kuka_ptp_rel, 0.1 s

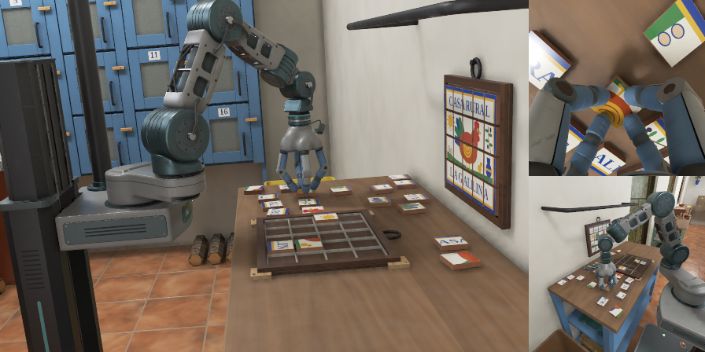R joints 43 -83 22 109 0 49 125, 468 125 857, 0 0 -100, 9 -100 0, 30, tips 0 -24 157, 24 0 157, 0 24 158, -24 0 157. Torso joints 539. Base. Camera 354 -1337 1224, 1 97 -22, 100 -3 -8

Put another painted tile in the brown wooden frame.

PTP_REL {A1 0.97, A2 -0.01, A3 -1.30, A4 0.73, A5 0.00, A6 0.53, A7 -6.64}
GRIP(15.1)
SET_thumb({thumb_x 0.0, thumb_y 1.0, thumb_z 0.0})
SET_index({index_x -2.0, index_y 0.0, index_z 0.0})
SET_middle({middle_x 0.0, middle_y -1.0, middle_z -1.0})
SET_ring({ring_x 1.0, ring_y 0.0, ring_z -1.0})
